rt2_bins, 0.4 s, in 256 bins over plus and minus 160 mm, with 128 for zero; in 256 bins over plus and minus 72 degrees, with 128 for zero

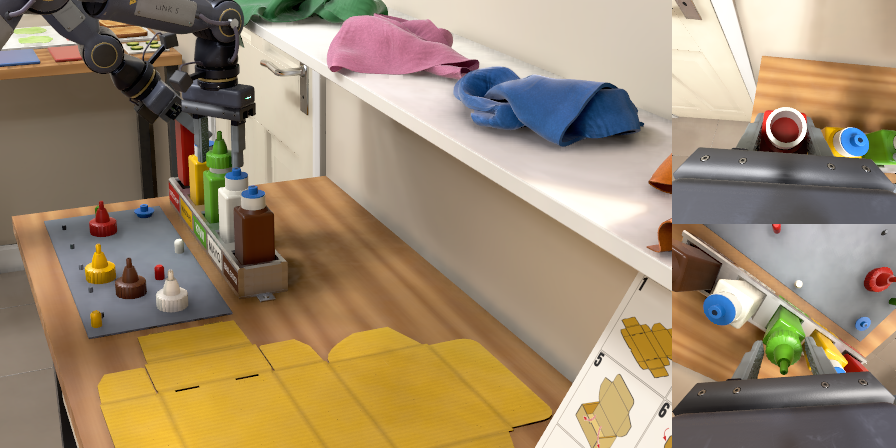R 589 28 151, 0 0 -100, -64 77 0, 56. L 601 205 146, 72 0 -69, -1 -100 0, 49. Base. Camera 160 -1517 678, 35 86 -37, 93 -38 0

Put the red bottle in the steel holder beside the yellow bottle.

0 128 128 129 128 128 160 126 128 128 96 128 128 128 102 128 128 128
